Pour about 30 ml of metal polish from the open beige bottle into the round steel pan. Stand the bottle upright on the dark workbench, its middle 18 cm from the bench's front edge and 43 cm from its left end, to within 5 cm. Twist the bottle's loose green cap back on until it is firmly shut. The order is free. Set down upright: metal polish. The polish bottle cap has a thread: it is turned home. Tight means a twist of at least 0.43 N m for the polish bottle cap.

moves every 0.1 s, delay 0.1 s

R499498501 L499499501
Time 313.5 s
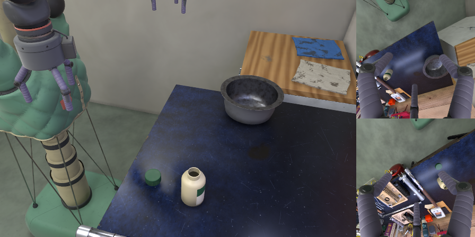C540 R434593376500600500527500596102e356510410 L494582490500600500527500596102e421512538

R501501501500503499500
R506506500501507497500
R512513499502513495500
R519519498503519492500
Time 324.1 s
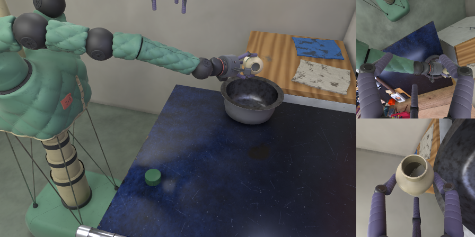C540 R570640500582519554526572436078e438600455 L494582491500600500527500596102e420512539

R497502498513500498500
R497501498511500498500
R496501498510500498500
R496499499508501498500
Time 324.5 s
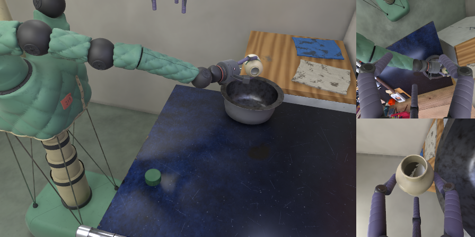C540 R570641499582509556527580447078e437607455 L494582491500600500527500596102e420512539

R496498499507501499500e501510501
R497496499505501499500e500504500
R497496498504500500500e503504499
hold
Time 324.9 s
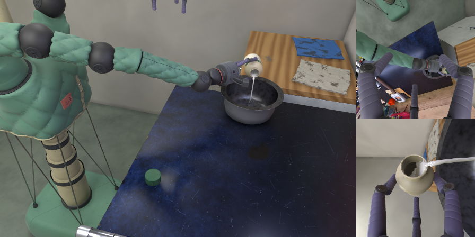C540 R570641499583505556527584452078e437609455 L494582491500600500527500596102e420512539

hold
hold
hold
hold
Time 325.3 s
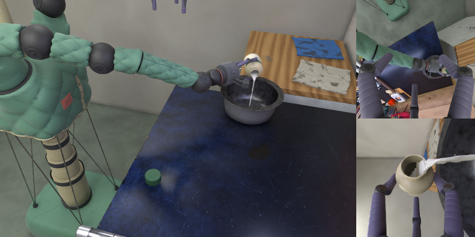C540 R570641499583504556527584453078e437610455 L494582491500600500527500596102e420512539

hold
hold
hold
hold
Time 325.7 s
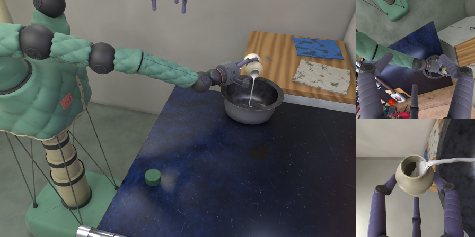C540 R570641499583505556527584453078e437610455 L494582491500600500527500596102e420512539

hold
hold
hold
hold
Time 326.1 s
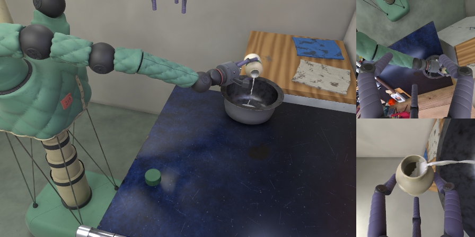C540 R570641499583505556527584453078e437610455 L494582491500600500527500596102e420512539

hold
hold
hold
hold
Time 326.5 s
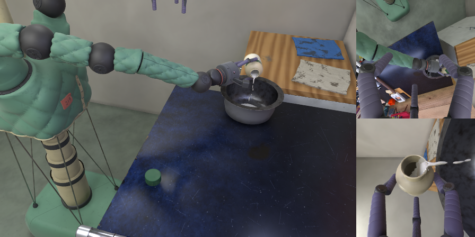C540 R570641499583505556527584453078e437610455 L494582491500600500527500596102e420512539

hold
hold
hold
R496497499499500499500
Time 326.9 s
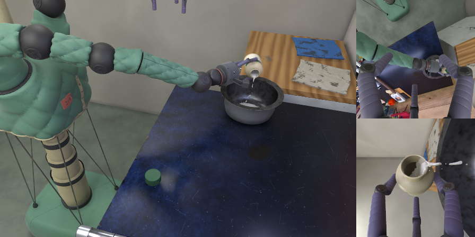C540 R570641499583505556527584453078e437610455 L494582491500600500527500596102e420512539

R496497500496500500500
R496497500491500501500
R496494501486500502500
R496491500481500502500
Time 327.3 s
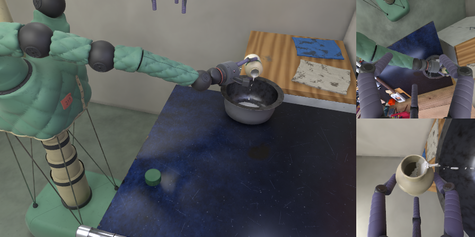C540 R570641499583510555527580446078e438605455 L494582491500600500527500596102e420512539

R496489500479500502500
R496488499478500502500
R496489497477500503500
R496490495477500503500
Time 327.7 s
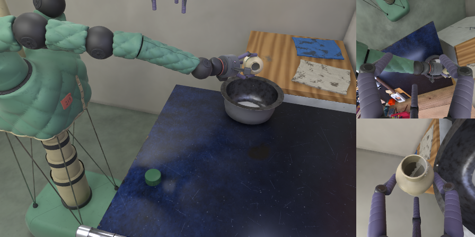C540 R570639500582524551525566429078e438596454 L494582491500600500527500596102e420512539

R494490493477499503500
R490490489477497502500
R484489481478494502500
R477487474479492501500
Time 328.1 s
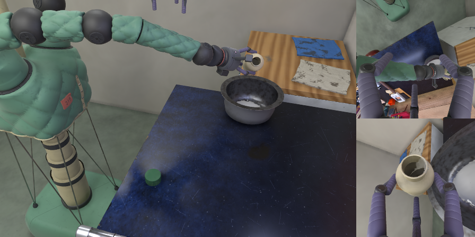C540 R569636497580540544525545414078e439583454 L494582491500600500527500596102e420512539

R471487465481490501500
R465488460482489500500
R461491454484488500500
R458495450485489500500
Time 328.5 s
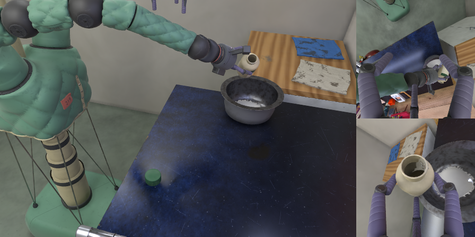C540 R559632483575551543537521410078e435563442 L494582491500600500527500596102e420512538

R457498447486489499500
R456499447486490499500
R456500446487490498500
R456500446487490498500
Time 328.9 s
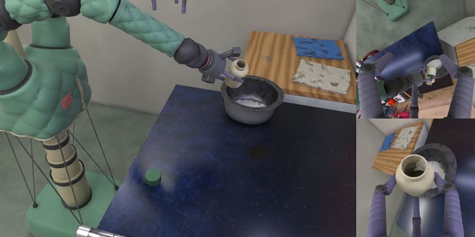C540 R545632465571557542548505412078e427552429 L494582490500600500527500596102e420512539

R456500446487490498500
R457500446487490497500
R458503447487491497500
R459508449488491496500
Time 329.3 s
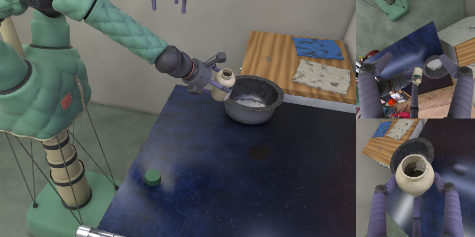C540 R531632446568561541558490419078e417544417 L494582490500600500527500596102e420512538

R462517453489491496500
R465526456489491496500
R468537460490492497500
R471544463490493496500
